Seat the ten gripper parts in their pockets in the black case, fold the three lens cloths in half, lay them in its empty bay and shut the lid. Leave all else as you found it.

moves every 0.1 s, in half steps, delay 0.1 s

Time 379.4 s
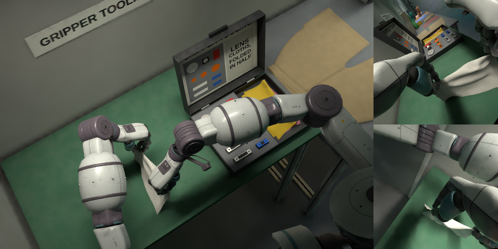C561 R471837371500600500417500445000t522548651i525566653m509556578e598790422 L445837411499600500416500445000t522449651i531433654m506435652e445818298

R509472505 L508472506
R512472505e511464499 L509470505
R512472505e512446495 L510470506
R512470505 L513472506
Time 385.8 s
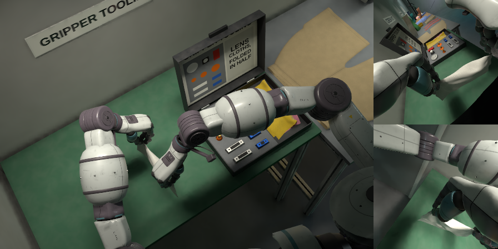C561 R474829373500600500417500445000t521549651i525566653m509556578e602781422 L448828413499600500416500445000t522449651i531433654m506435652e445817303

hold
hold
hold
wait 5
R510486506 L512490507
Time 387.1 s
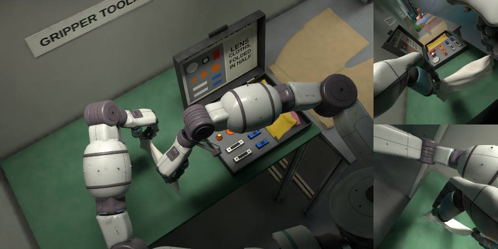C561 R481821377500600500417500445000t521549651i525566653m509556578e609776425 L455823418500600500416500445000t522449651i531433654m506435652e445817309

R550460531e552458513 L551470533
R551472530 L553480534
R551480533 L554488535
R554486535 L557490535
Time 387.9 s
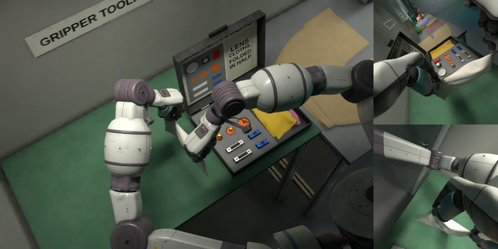C561 R505812392500600500417500445000t521549651i525566653m509556578e631773434 L480816433499600500416499445000t522449651i531433654m506435652e448816325

R560494537e560506519 L560496535
R560494537e563510519 L560496537
R559496539e560510516 L560498537
R559498539e557508514 L558498536
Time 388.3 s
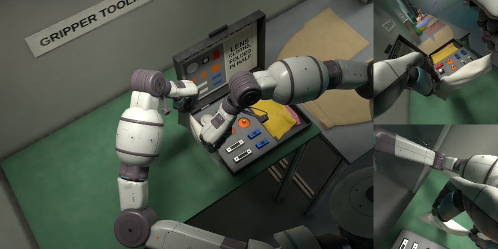C561 R516811399500600500417500445000t521549651i525566653m509556578e644775438 L491815440499600500416499445000t522449651i531433654m506435652e451816334

R559498539e558508512 L558500536
R560498537e559508511 L557500535
R559498539e558510509 L558500536
R557500538e556512508 L558500536
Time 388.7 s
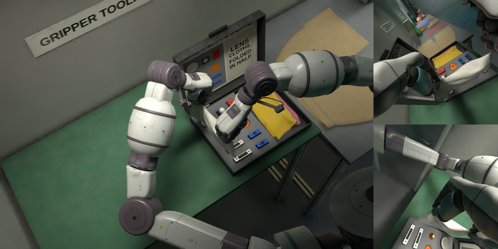C561 R528811407500600500417500445000t521549651i525566653m509556578e657777440 L503815447500600500416499445000t522449651i531433654m506435652e454816343

R557500538e552514507 L558502536
R559500539e553514505 L558502536
R559500539e557514504 L558500536
R559500539e554510501 L558500536
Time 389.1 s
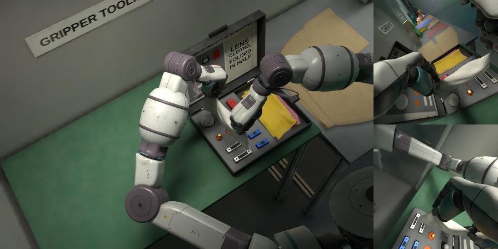C561 R540811415500600500417500445000t521549651i525566653m509556578e669780442 L515815455500600499416499445000t522449651i531433654m506435652e459816353

R557500538e552510500 L557498538
R557498538e552514500 L557498538
R557500538t503517494e551514498 L558502536
R557500538e549514497 L558502536
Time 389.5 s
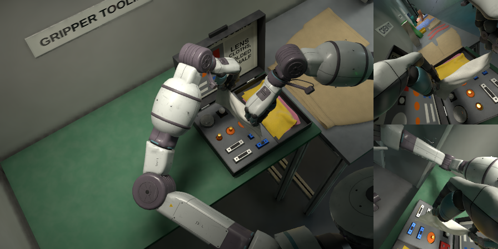C561 R554811424500600500417500445000t521549651i525566653m509556578e681783442 L529815464500600499416499445000t522449651i531433654m506435652e464815362

R559502539e551514496 L558500536
R559500539e552514494 L557500538
R559498539e548512493 L557500538
R557500538e546510492 L558502536
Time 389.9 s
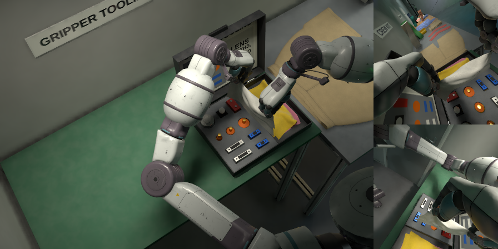C561 R565811431500600500417500445000t521550651i525566653m509556578e692786440 L540816471500600499416499445000t522449651i531433654m506435652e471814372

R557502541i504481492e547510490 L558502536
R559506539e545512491 L560506537
R559508539e546512489 L559508539
R557508538 L557508538
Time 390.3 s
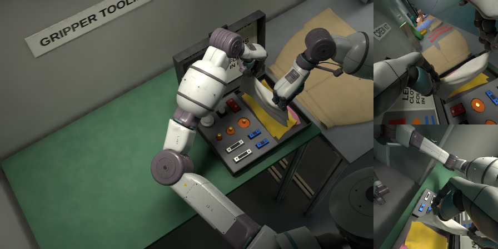C561 R579812441500600500417500445000t519555649i531560652m509556578e702788438 L554817479500600499416499445000t522449651i531433654m506435652e479813381

R557510538i498487494 L556512536
R556510536 L556512536
R545508530t504492504i494507503m500499515e532512490 L545510530
R523506517t504495504i495504502e515502494 L524504515
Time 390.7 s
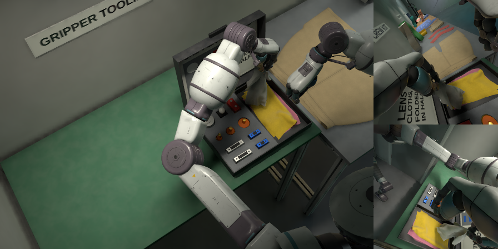C561 R589814448500600500417500445000t517552651i528564654m509554586e710792436 L564819486500600499416499445000t522449651i531433654m506435652e487813388

Ri496502502e505494497
Rt503502501
Rt502504499i500495499m500500498
Rm500499496
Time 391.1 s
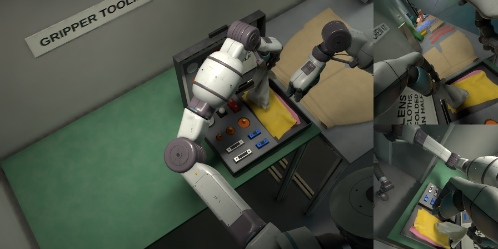C561 R589814447500600500417500445000t520550653i525566655m509554592e710792436 L564819486500600500416500445000t522449651i531433654m506435652e487813389

Rt502504499
Rm500500496
hold
Rt502504499i501497499m500501499
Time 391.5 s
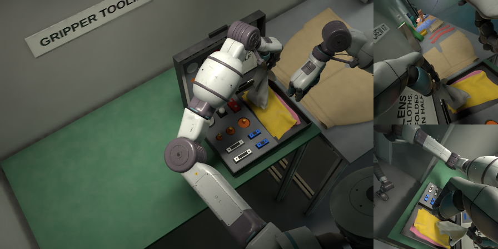C561 R589814447500600500417500445000t520549653i525565655m509554587e710792436 L564819486500600500416500445000t522449651i531433654m506435652e488813389

Rt502503499i501498499m500500501
Rm500500502
Rt501503499i500502500m500500503
Rm500500503
hold
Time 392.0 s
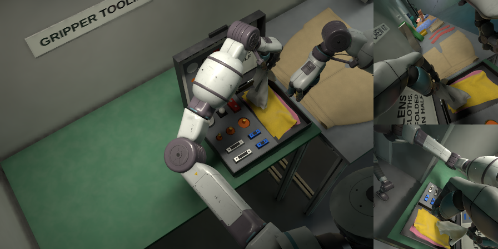C561 R589814447500600500417500445000t520547654i526563655m509554590e710792436 L564819486500600500416500445000t522449651i531433654m506435652e487813389

hold
Rm500500501
Rt501503499
hold
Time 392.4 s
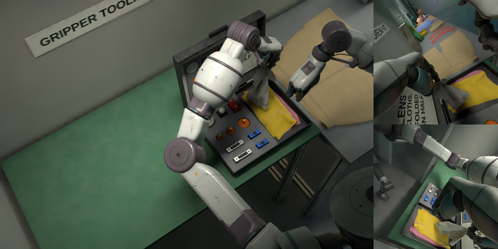C561 R589814447500600500417500445000t520547654i526563655m509554592e710792436 L564819486500600500416500445000t522449651i531433654m506435652e487813389

hold
hold
hold
hold
Rm500500499
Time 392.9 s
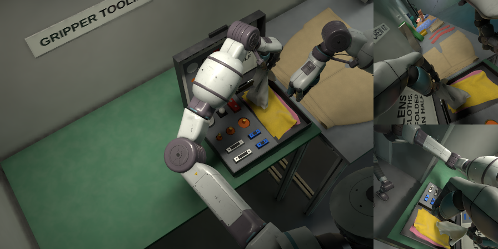C561 R589814447500600500417500445000t520547653i526563655m509554591e710792436 L564819486500600500416500445000t522449651i531433654m506435652e487813389

hold
hold
Ri500503501
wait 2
Rt501504498i501499499m500500499
Rt501504499m500500497
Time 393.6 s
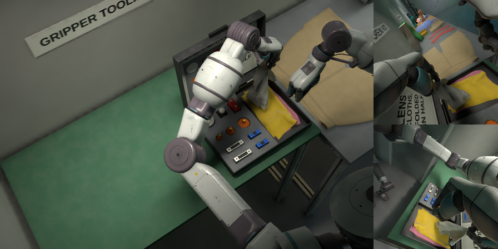C561 R589814447500600500417500445000t520549653i526565655m509554591e710792436 L564819486500600500416500445000t522449651i531433654m506435652e487813389

Rm500500496 L500494500501500498500
Rt500503499i499502500 L498476499504498495500
Rm500500499 L497458497505498491500
Rt500503499i499503500m500500502 L497442495507496488500
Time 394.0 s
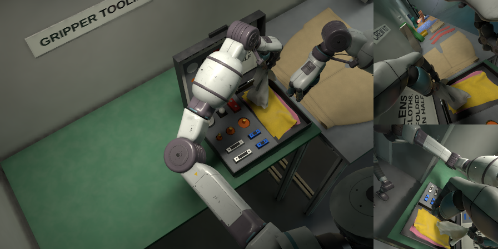C561 R589814448501600500417500445000t520548653i526563655m509554587e710791436 L564816486502600501417503445000t522449651i531433654m506435652e487812388

Ri500503500 L496438492509496486500
L496440489510496485500
L496444486510496485500e480492483
L491448479509496484500
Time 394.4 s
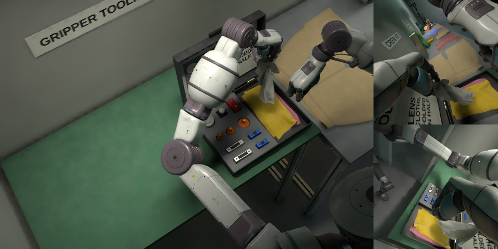C561 R589814447500600500417500445000t520547653i526563655m509554589e710792436 L563802484513599509420516443000t522449651i531433654m506435652e484811385

L484450473507496485500
L473454464507496485500
L464456456507496485500
L459466452507496485500
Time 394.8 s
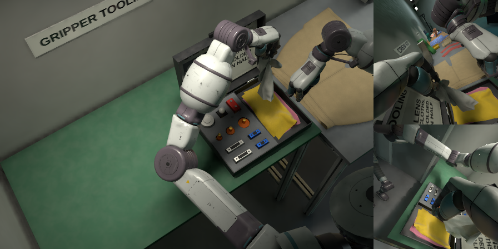C561 R589814447500600500417500445000t520547653i526563655m509554589e710792436 L559791477523596515424527442000t522449651i531433654m506435652e477812378

L459476452506496487500
L459486455503496490500e460512451
Rt501503499 L458492460501496496500
L457496461500496497500
